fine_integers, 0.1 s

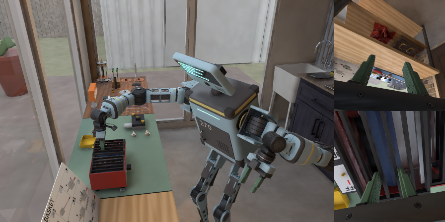R 632 -389 957, 0 -1 -100, 49 87 -1, 33. L 357 431 1088, 49 -9 -87, 19 98 0, 54. Base. Camera 1123 873 1840, -55 -71 -45, -79 62 0
63152,-38871,95749,-7992,-30366,115,3264,35688,43125,108802,2450,26074,-671,5437,0,0,0

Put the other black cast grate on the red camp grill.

62960,-38847,94949,-7975,-30302,50,16,35648,43152,108802,2450,26071,-672,5437,4,-11,1
